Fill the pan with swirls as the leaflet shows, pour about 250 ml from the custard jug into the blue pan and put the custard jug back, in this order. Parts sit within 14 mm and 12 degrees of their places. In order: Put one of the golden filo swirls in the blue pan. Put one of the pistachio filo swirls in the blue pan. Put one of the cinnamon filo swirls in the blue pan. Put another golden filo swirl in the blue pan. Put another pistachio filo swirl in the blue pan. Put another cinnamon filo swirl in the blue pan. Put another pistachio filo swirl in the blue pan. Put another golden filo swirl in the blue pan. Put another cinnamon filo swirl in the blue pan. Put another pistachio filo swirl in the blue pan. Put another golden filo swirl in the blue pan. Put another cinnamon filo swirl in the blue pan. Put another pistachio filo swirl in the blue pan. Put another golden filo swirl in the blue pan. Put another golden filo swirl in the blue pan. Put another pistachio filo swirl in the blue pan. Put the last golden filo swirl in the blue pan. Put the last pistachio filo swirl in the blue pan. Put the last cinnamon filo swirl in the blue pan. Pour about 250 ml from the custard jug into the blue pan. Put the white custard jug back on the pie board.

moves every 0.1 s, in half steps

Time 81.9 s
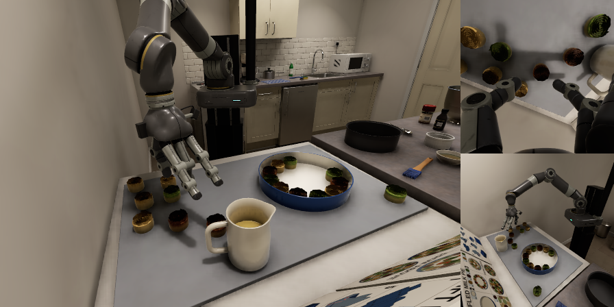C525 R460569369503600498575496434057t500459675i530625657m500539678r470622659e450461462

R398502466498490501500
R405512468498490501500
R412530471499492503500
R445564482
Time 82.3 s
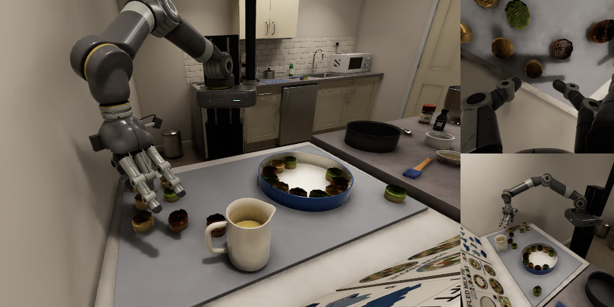C525 R440574362503600498579497439057t500459675i530625657m500539678r470622659e444472458

R480590493500498500500e482554482
R499582498e488544486
R502558499e493528492
R503530501
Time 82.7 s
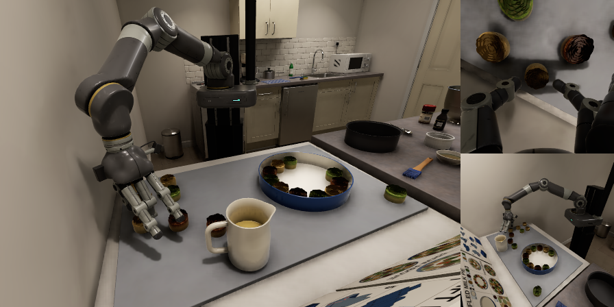C525 R439590362503600499580497439057t500459675i530625657m500539678r470622659e441482454

hold
hold
hold
hold
hold
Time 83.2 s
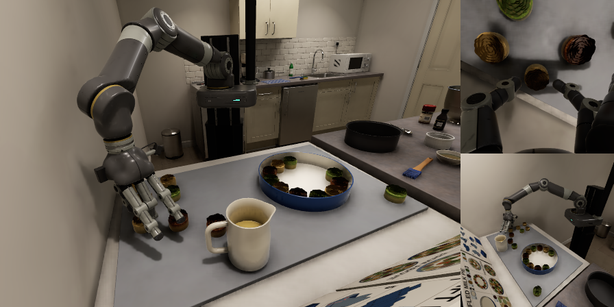C525 R439590362503600498580496440057t500459675i530625657m500539678r470622659e441482454

R500516500t500504500m500496500r500502498
R500528500
R500522500t500504500m500496500
R500504500t500504500m500496500r500503497
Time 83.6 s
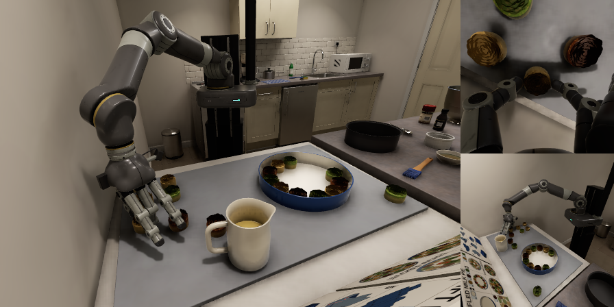C525 R439594362503600498580496440051t500462675i530625657m500536678r470621660e441484453

R500496500t500501500i500499501m500498500
R500490500t500501500i500495504m500497500r500501499
R500474500t500502500i500493506m500496499r500499500
R503452501i500493506r500499501
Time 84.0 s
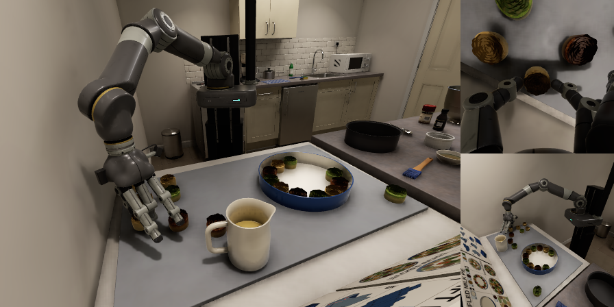C525 R439590362503600498580496439050t500462676i530620661m500535678r470618663e441483454

R519430509i500494505
R540420518i500495503r500501499
R566440529i500497502
R589472539
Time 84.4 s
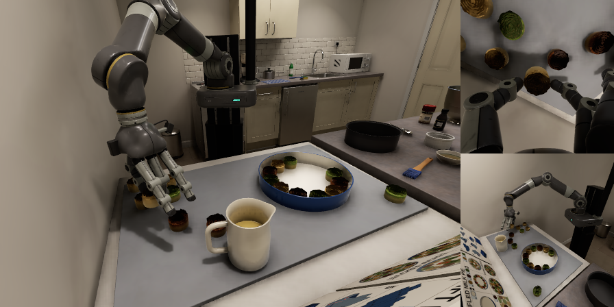C525 R450576367503600497580496439049t500463676i530614665m500535678r470618663e444470459

R599492541i500499501m500497500r500498501e525454518
R599498541e526460515
R598500544r500496502e529464514
R598500544e532466510
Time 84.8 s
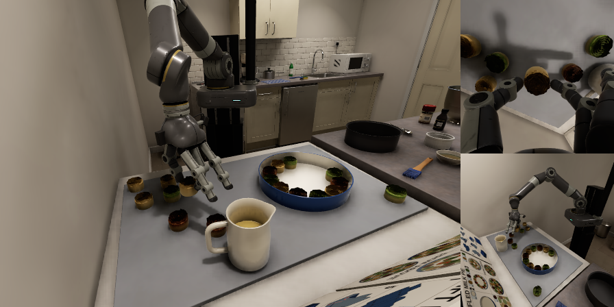C525 R472576377503600498579496439048t500463676i530613666m500534678r470614665e451460462

R602500543e536470509
R602498543e537472506
R600500543e537476506
R598498544500500500500e539478506
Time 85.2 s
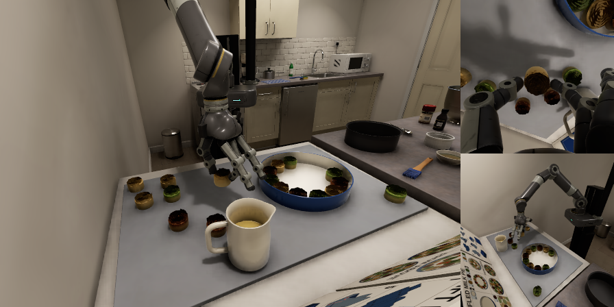C525 R494576386503600498579496439048t500463676i530613666m500534678r470613665e459453464

R598500544
R600500543t500503500r500500501
R600500543
R599498541
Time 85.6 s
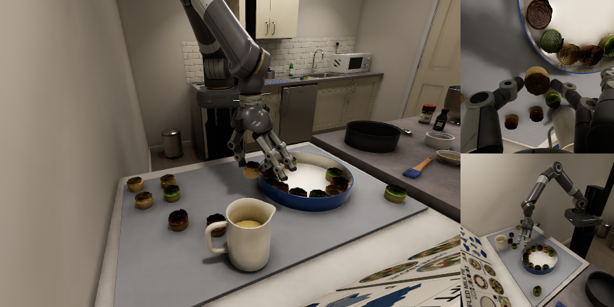C525 R517576396502600497579497439047t500464676i530613666m500534678r470614666e470449465

R598500544m500496499
R598500544
R600498543
R600498543e546500496
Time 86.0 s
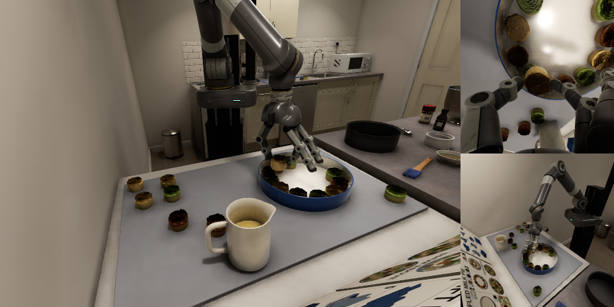C525 R539576406502600498579497439047t500464676i530613666m500534678r470613666e481447465

R600500543
R597502542
R600500543
R600500543
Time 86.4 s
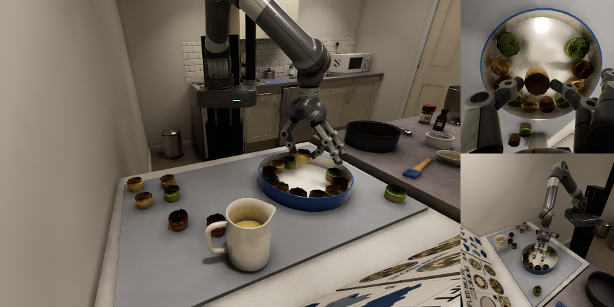C525 R558576415502600498579497439047t500464676i530613666m500534678r470613666e493448465

R597500542
R592504540
R571514531
R545520520
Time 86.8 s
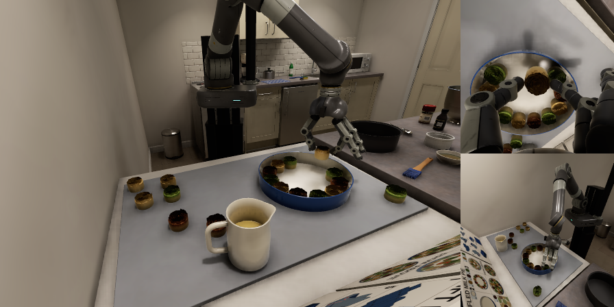C525 R579578424502600498579497439047t500464676i530613666m500534678r470613666e506451465

R521514509
hold
hold
hold
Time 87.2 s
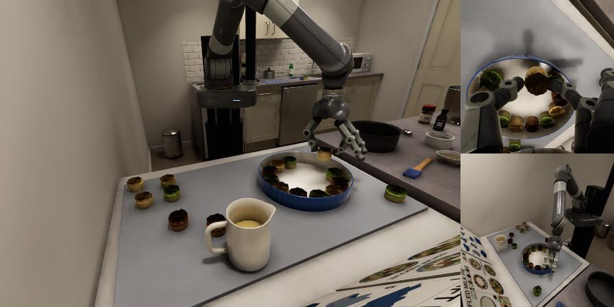C525 R581579425503600498579497439046t500464676i530613666m500533678r470613666e508452464

R498516501
R498534501e502520484
R500542500
R499542498
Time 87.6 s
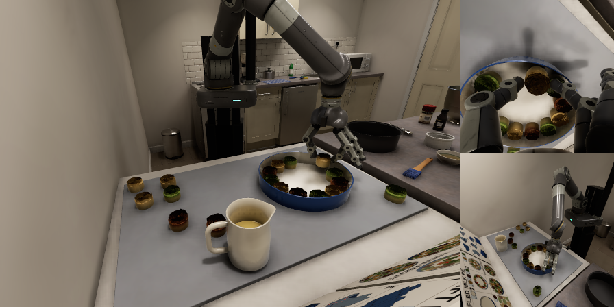C525 R581587425502600498579497439046t500464676i530613666m500533678r470613666e509456461

R498534501
R499526503
R500512500
R500504500
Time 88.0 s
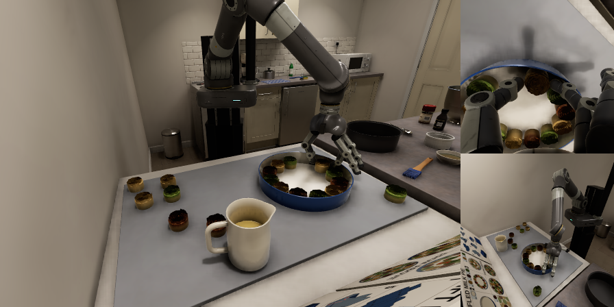C525 R581591425503600498579497439046t500464676i530613666m500533678r470613666e510459460

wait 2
Rm500498500
R500500500t500501500m500499500
Rt500499500m500501500
R499494498t500497500m500502500
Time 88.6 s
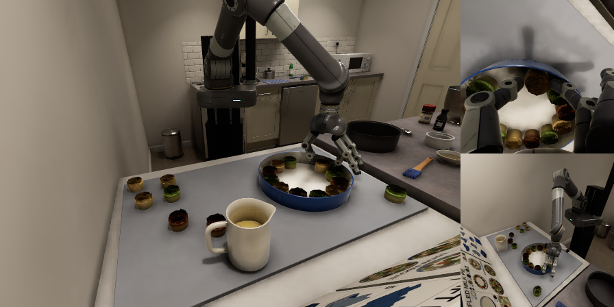C525 R581591425503600498579497439047t500464676i530613666m500534678r470613666e510459460

R497474499t500496500m500504500
R494456496500498500500t500496500m500504500
R470450480500490500500t500496500i500504497r500504497
R445456460500480500500t500498500i500508494m500502500r500508494
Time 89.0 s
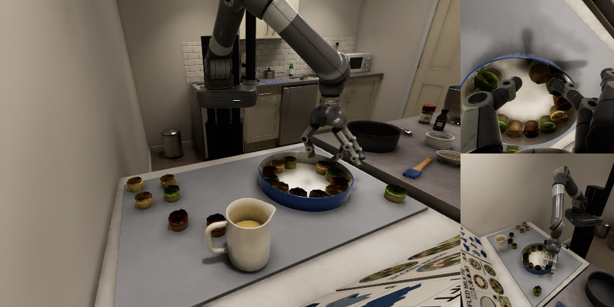C525 R578583423503600497582496442055t500460676i530614666m500538678r470614666e506455462

R423474445502474499500i500509493r500509493
R415492440502470499500i500507494r500507494
R413500436500468500500i500504496
R416502437501468502500i500503498r500502498
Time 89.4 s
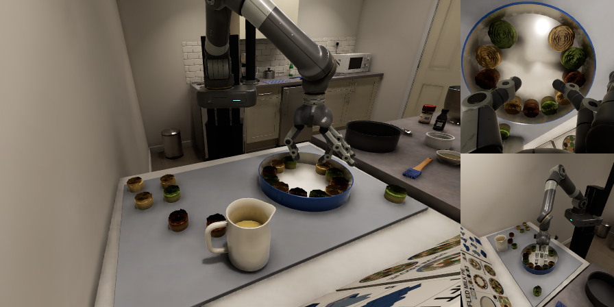C525 R560580410504600498593496462057t500459676i530623659m500539678r470622660e493454459

R414500438501470502500r500504497e440520481
R413500436500470500500
R413500436500468500500r500502498
R414500438498468501500r500501499
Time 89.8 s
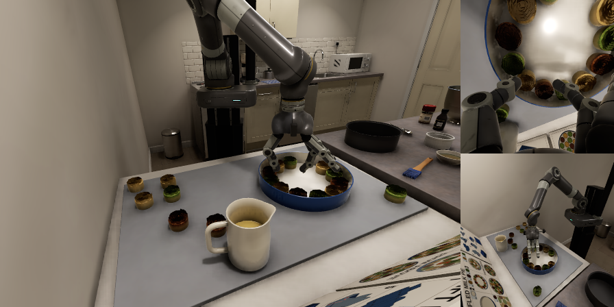C525 R543580397504600500598496483057t500459676i530625657m500539678r470624657e480459456

R415502440498470501500
R414500438501470502500
R413500436501468502500
R414500438500468500500
